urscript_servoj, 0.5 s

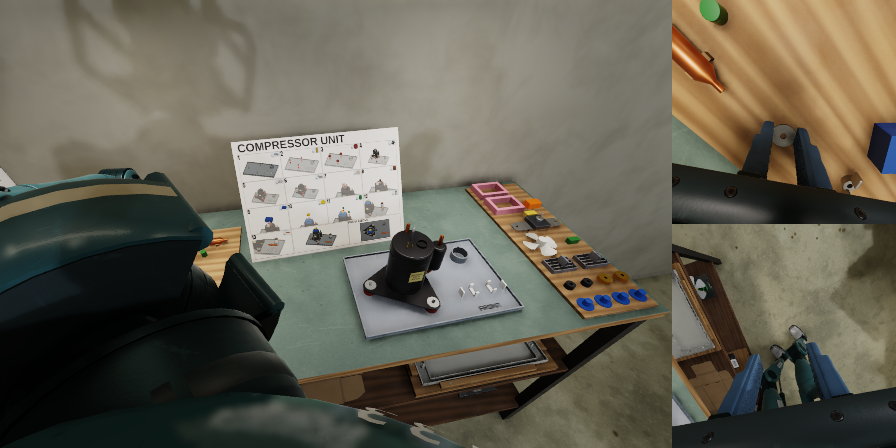R joints 114 75 -99 119 -77 100 80, 366 -329 278, -1 0 -100, -57 -82 1, 48. L joints 107 118 -127 62 -87 67 -138, 77 745 21, 0 0 -100, -100 -10 0, 23. Torso joints 480. Base. Head 48 41. Camera 85 62 556, 50 56 -66, 75 -67 0
servoj([1.9950, 1.3008, -1.7354, 2.0722, -1.3490, 1.7373, 1.3920]) # right
rq_move(145) # right
servoj([1.8746, 2.0551, -2.2209, 1.0841, -1.5184, 1.1705, -2.4085]) # left
rq_move(202) # left
set_torso([0.480])
set_base([0.000, 0.000, 0.0000])
set_head([0.8426, 0.7206])

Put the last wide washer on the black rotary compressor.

servoj([1.9963, 1.3002, -1.7347, 2.0711, -1.3476, 1.7389, 1.3919]) # right
servoj([1.7073, 2.1025, -1.9503, 1.2224, -1.5468, 1.2999, -2.3430]) # left
rq_move(255) # left
